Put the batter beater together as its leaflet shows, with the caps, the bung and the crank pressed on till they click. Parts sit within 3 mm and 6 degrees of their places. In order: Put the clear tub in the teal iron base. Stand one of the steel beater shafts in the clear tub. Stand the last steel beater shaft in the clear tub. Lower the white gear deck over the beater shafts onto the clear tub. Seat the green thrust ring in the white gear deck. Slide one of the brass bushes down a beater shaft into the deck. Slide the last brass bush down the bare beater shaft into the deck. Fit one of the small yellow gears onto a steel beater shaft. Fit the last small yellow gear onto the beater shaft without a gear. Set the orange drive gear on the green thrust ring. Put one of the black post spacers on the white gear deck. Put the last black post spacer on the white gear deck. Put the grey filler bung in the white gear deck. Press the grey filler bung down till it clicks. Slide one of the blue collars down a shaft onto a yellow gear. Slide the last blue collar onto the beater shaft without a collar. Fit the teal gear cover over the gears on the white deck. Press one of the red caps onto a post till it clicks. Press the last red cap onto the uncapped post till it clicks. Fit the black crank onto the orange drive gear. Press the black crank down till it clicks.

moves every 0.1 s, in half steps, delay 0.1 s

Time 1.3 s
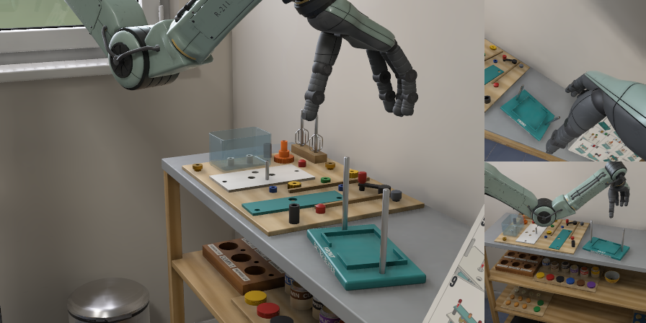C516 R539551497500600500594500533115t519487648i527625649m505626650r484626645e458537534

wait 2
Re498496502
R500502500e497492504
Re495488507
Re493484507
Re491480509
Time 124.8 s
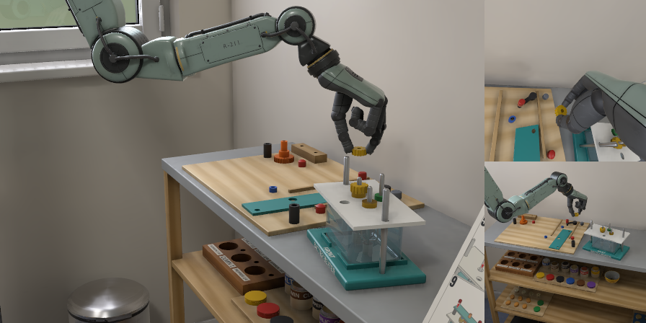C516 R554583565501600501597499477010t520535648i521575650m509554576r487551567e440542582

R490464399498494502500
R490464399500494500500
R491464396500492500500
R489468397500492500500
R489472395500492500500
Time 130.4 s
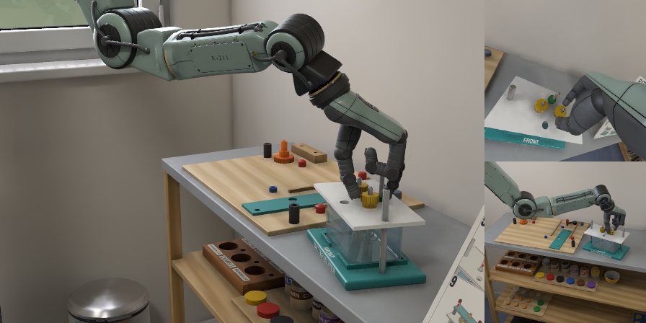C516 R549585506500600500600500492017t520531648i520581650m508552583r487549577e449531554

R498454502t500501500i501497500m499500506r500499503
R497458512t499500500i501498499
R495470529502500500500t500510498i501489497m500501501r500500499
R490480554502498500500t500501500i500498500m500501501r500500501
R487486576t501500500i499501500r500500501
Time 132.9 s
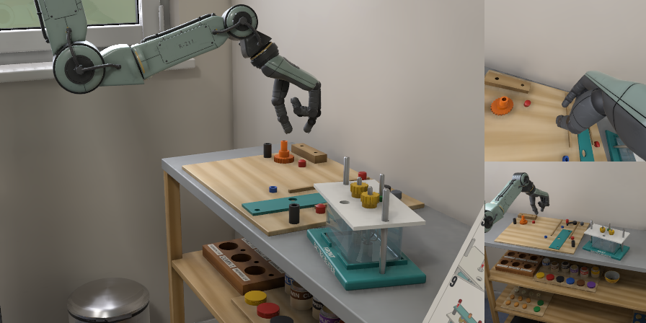C516 R528587622502600499600498500012t519534648i521577650m508553590r486548580e416549593

R484522599502496500500
R483522593
R485520578500498500500
R490518564
R493516541502498500500
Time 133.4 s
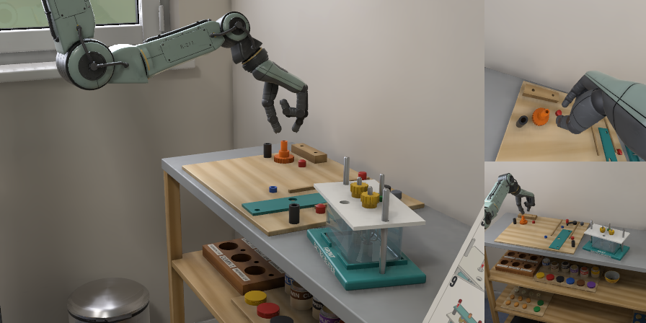C516 R524594648503600499600497502012t519534648i521577650m508553590r486548580e419548600

R497512523
R497506508
R500500502
R500500500
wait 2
R500508498
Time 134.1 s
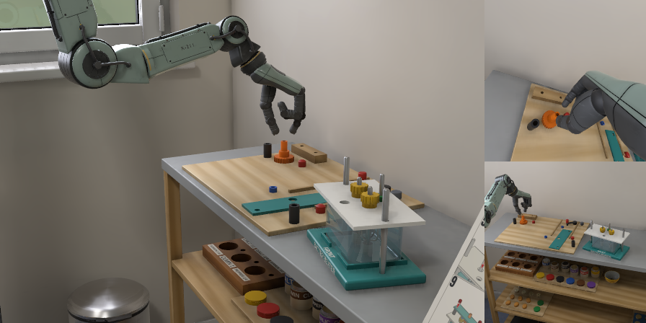C516 R523595652503600500600497502012t519534648i521577650m508553590r486548580e419548601

R500518498
R500528498
R500536498
R500532500
R500522500
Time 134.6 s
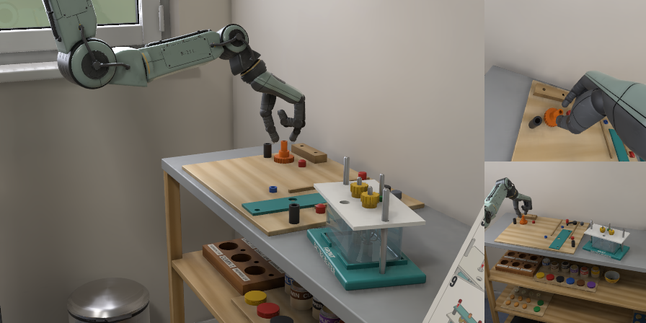C516 R523602651502600500600498503012t519534648i521577650m508553590r486548580e419548600

hold
R500502500
Rt500501500i500499500
Rt500505500i500496500
hold
Rt500504500i500495500
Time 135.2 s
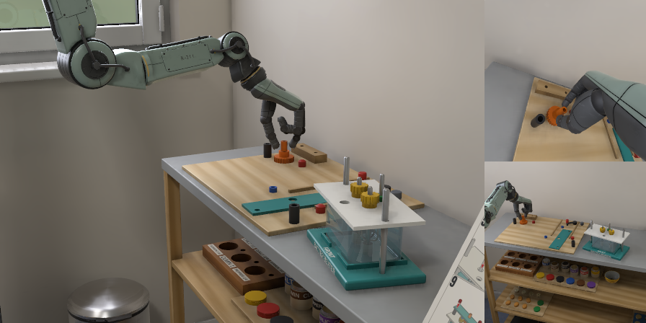C516 R523604651503600500600497502008t519537649i521575650m508553590r486548580e419548600

Rt500504500i501495500
Rt500504500i501495500
Rt500500499i500499500
Rt501504498i501495498m500500499r500500499
Rt501509497i501490496m500499496r500500496
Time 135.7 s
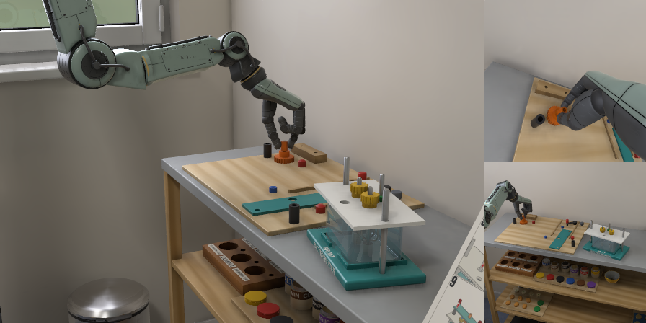C516 R523604651503600500600497502004t519539648i521571651m508553590r486548580e419548600

Rt502513497i502488496
Rm500500496r500500496
Ri502490497m500500496r500500497
Rm500500496r500500497
Rm500500496r500501497
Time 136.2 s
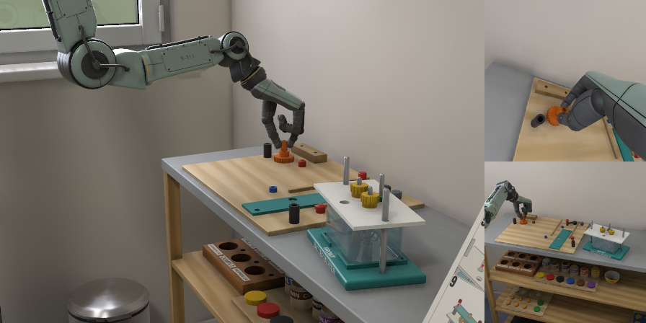C516 R523604651503600500600497502001t520541648i522570650m508552584r486549574e419548600

Ri501489496m500500496r500501497
R500498500
R500492500m500500496r500501497
R500484496
R502478486
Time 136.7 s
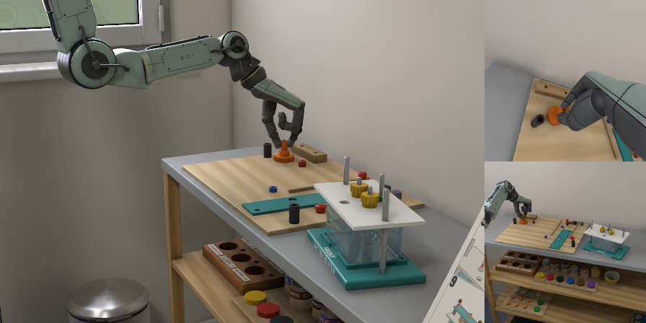C516 R523603651503600500600497503001t520541648i521570650m508553578r486550570e418548600

R506474469m500501498r500501498
R512470448
R518466429
R520464417
R521464409
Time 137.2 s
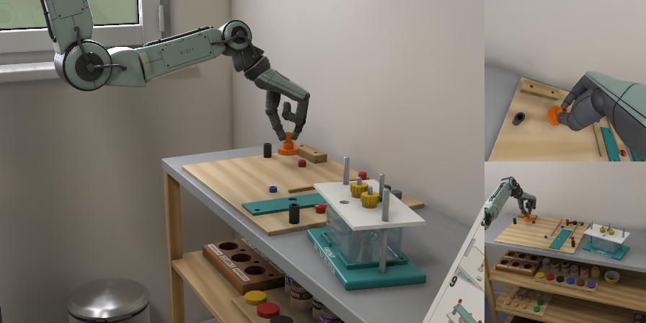C516 R526595638503600501600497503002t520541648i521570650m508554576r486551567e417549596

R521466407
R523466405
R523466405
R523466405
R523468405
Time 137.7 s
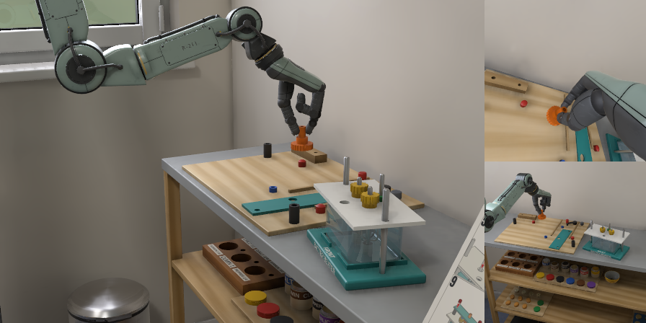C516 R532585612503600501600497503002t520541648i521570650m508554576r486551567e418549592

R523470405
R522470403
R522470403
R522470403
R523470405
